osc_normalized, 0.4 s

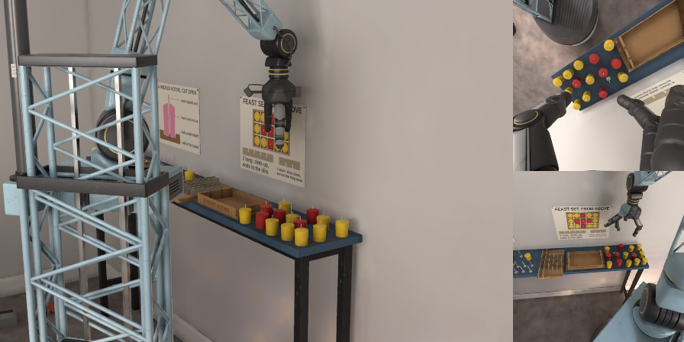R 435 -323 273, 1 -1 -100, 96 27 0, 80, tips 0 -59 176, 30 121 160, 0 44 178, -30 121 160. Camera -1497 -778 609, 94 26 -22, 26 -97 0

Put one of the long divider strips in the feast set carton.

[0.222, 0.400, -0.025, -0.002, -0.001, -0.662, 0.36, 0.000, 0.071, 0.001, 0.000, 0.000, 0.000, 0.000, -0.086, 0.001, 0.000, 0.000, 0.000]
